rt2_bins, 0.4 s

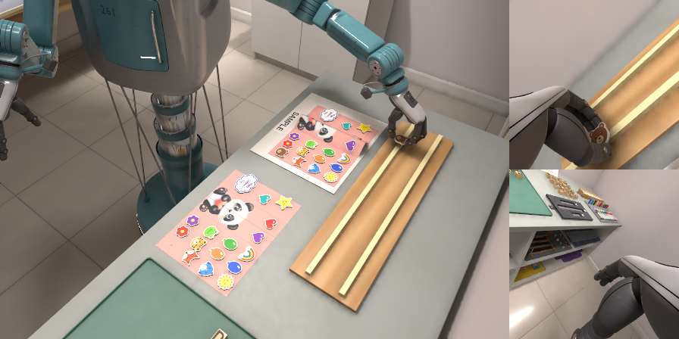R 456 -121 171, 0 0 -100, 100 0 0, 96, tips 15 -12 123, 21 106 124, 4 106 125. L 28 732 49, 0 0 -100, -31 -95 0, 29, tips 15 -24 124, 22 -67 125, 4 -68 125. Base. Camera 915 604 781, -65 -22 -73, -32 95 0

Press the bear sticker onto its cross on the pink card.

0 128 128 128 128 128 128 0 128 128 128 128 128 128 128 128 128 182 76 145 128 128 128 219 128 128 128 128 128 128 128 128 128 128 128 128
